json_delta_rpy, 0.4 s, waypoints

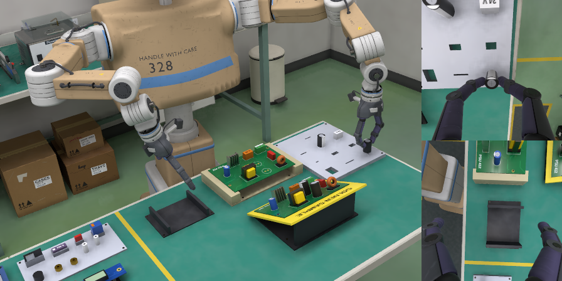R 393 -137 112, -8 33 -94, 98 19 -2, 126, tips 0 -91 135, 0 90 136. L 441 459 54, 0 0 -100, -19 98 0, 20, tips 0 18 145, 0 -18 146. Base. Camera 1539 -429 898, -81 28 -51, 38 92 -8

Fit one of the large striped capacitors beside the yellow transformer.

{"right": {"position": {"x": -0.1, "y": -0.1, "z": 0.1}, "thumb": {"thumb_x": 0.0, "thumb_y": 0.0, "thumb_z": -0.6}, "index": {"index_x": 0.0, "index_y": 0.7, "index_z": -0.5}}, "left": {"position": {"x": -1.5, "y": -21.5, "z": 54.8}, "rotation": {"roll": -0.2, "pitch": -0.2, "yaw": -6.2}, "grip": 0.04, "thumb": {"thumb_x": 0.0, "thumb_y": -15.6, "thumb_z": -6.4}, "index": {"index_x": 0.0, "index_y": 22.7, "index_z": -10.1}}, "base": {"forward": 0.1, "left": -0.1, "turn_left": 0.0}}
